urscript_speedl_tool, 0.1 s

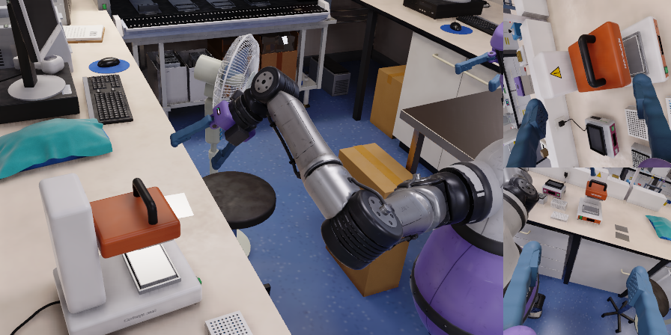R 576 483 1225, -85 38 -38, -41 0 91, 100. L -93 538 911, -71 70 7, 67 65 35, 100. Camera 933, 2 53 85, 100 -3 0

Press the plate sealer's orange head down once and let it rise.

halt
